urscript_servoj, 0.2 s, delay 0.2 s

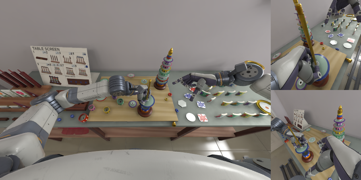R joints 25 87 -30 118 134 -50 -1, 404 -237 241, -35 66 -66, 89 46 -1, 72, tips 15 -12 123, 15 105 124, 7 44 75, -10 40 67, -21 39 60. L joints 57 31 -72 123 50 -62 64, 405 -68 145, -26 -40 -88, -85 53 1, 8, tips 18 -30 107, 18 -62 108, 6 -45 63, -10 -43 56, -22 -42 51. Torso joints 676. Base. Head 0 52. Camera 125 0 600, 62 0 -79, 0 -100 0
servoj([0.4445, 1.5178, -0.5288, 2.0639, 2.3434, -0.8674, -0.0127]) # right
rq_move(64) # right
set_thumb([0.015, -0.012, 0.123]) # right
set_index([0.015, 0.105, 0.124]) # right
set_middle([0.007, 0.044, 0.075]) # right
set_ring([-0.010, 0.040, 0.067]) # right
set_little([-0.021, 0.039, 0.060]) # right
servoj([0.9990, 0.5462, -1.2574, 2.1544, 0.8762, -1.0853, 1.1207]) # left
rq_move(234) # left
set_thumb([0.018, -0.030, 0.107]) # left
set_index([0.018, -0.062, 0.108]) # left
set_middle([0.006, -0.045, 0.063]) # left
set_ring([-0.010, -0.043, 0.056]) # left
set_little([-0.022, -0.042, 0.051]) # left
set_torso([0.676])
set_base([0.000, 0.000, 0.0000])
set_head([0.0024, 0.9076])

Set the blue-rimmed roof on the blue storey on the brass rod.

set_index([0.015, 0.106, 0.124]) # right
servoj([0.8894, 0.5560, -1.3253, 2.0824, 0.7544, -0.9672, 1.0815]) # left
rq_move(255) # left
set_thumb([0.018, -0.034, 0.105]) # left
set_index([0.019, -0.058, 0.106]) # left
set_ring([-0.010, -0.042, 0.057]) # left
set_little([-0.022, -0.042, 0.052]) # left
set_base([0.000, 0.000, 0.0001])
set_head([0.0034, 0.9076])
